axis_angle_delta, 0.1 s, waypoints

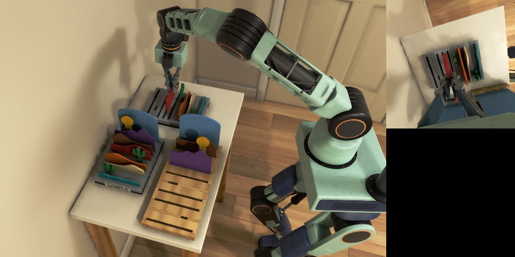R 513 -309 925, 2 0 -100, -97 24 -2, 5. Base. Camera 414 662 1823, 1 -65 -76, -100 -3 0

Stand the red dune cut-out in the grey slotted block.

position: 0.1 0.1 -2.5; rotation: -0.97 -0.11 -0.19 0.5; gripper: 0.0
base: 0.0 0.0 0.0
